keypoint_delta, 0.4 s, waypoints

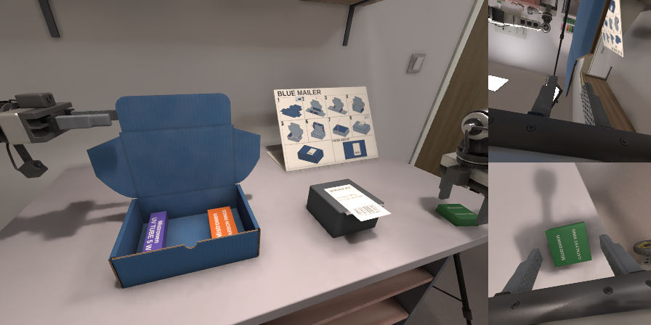R 529 307 387, 21 98 0, 3 0 -100, 82. L -254 88 367, 97 0 26, -26 2 97, 35. Base. Camera 348, 0 44 90, 100 0 0

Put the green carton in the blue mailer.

R501521500500500501500500501 L526500507 B500500500
